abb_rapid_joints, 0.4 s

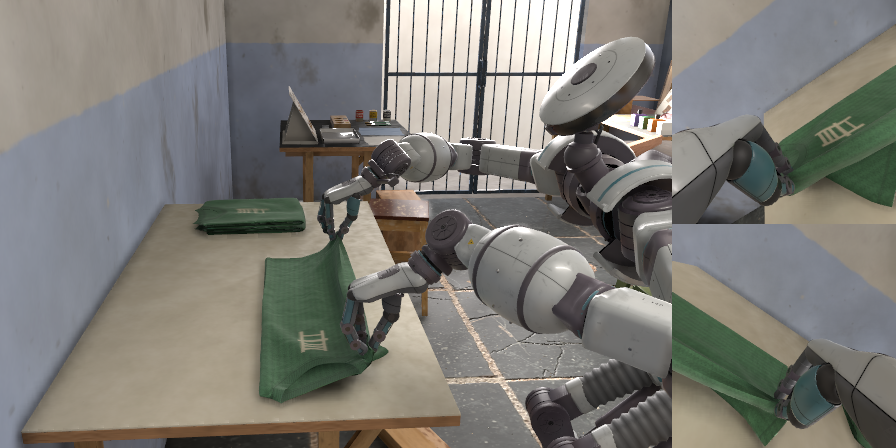R joints 107 70 -67 126 -128 67 -127, 720 -280 91, 17 2 -99, 98 11 17, 0, tips 20 45 154, 30 64 155, 6 64 154. L joints 114 80 -75 137 47 -74 69, 640 328 91, 17 3 -99, -98 -12 -17, 0, tips 21 -43 154, 30 -62 155, 6 -63 154. Torso joints 275. Base. Camera 654 1377 658, 4 -95 -31, -100 -4 1
T_ROB_R: MoveAbsJ [107.0,70.5,-66.5,125.9,-128.1,66.6,-127.3], vmax, fine, tool0;
T_ROB_R: g_MoveTo 0.0;
T_ROB_R: Set_thumb [20.3,44.5,153.7];
T_ROB_R: Set_index [30.4,64.0,155.2];
T_ROB_R: Set_middle [6.1,64.2,153.8];
T_ROB_L: MoveAbsJ [113.6,80.2,-74.8,137.1,47.5,-73.8,68.7], vmax, fine, tool0;
T_ROB_L: g_MoveTo 0.0;
T_ROB_L: Set_thumb [21.4,-42.6,154.0];
T_ROB_L: Set_index [30.1,-62.0,154.7];
T_ROB_L: Set_middle [5.9,-63.0,154.3];
Set_torso [274.5];
Set_base [0.0,0.0,0.0];

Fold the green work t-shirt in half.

T_ROB_R: MoveAbsJ [99.0,69.0,-57.0,125.9,-128.6,69.4,-129.6], vmax, fine, tool0;
T_ROB_R: Set_thumb [24.9,77.9,140.0];
T_ROB_R: Set_index [28.4,41.3,144.7];
T_ROB_R: Set_middle [6.7,55.7,149.4];
T_ROB_L: MoveAbsJ [113.7,80.3,-74.7,137.2,47.6,-73.9,68.6], vmax, fine, tool0;
T_ROB_L: g_MoveTo 0.5;
T_ROB_L: Set_thumb [25.2,-77.5,140.1];
T_ROB_L: Set_index [28.2,-39.8,145.0];
T_ROB_L: Set_middle [6.7,-53.2,149.0];
Set_torso [273.5];
